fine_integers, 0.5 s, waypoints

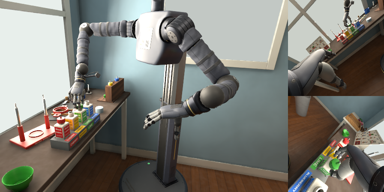R 468 -142 934, 1 -1 -100, 55 83 0, 46, tips 15 16 124, 24 77 125, 6 78 125, -10 40 65, -21 39 60. L 290 430 1015, 18 -19 -97, -65 72 -26, 96, tips 15 12 123, 21 -106 124, 4 -106 125, -13 -107 122, -28 -104 102. Base. Camera 667 908 1362, -49 -81 -33, -86 51 4
46793,-14198,93388,9066,29929,-23,4570,1456,1649,12385,2380,7679,12487,646,7759,12488,-1015,4018,6528,-2115,3862,5952,29039,43002,101492,-10861,28195,-3752,9600,1504,1200,12308,2111,-10566,12423,398,-10620,12530,-1254,-10690,12154,-2815,-10437,10222,0,0,0

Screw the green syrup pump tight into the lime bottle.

47156,-14286,93596,183,31361,86,4552,1465,1611,12385,2374,7602,12485,642,7727,12486,-1020,4026,6551,-2079,3865,5951,29070,43109,101464,-10862,28204,-3760,9600,1502,1197,12309,2112,-10565,12424,398,-10618,12530,-1257,-10691,12154,-2816,-10435,10223,1,-1,0
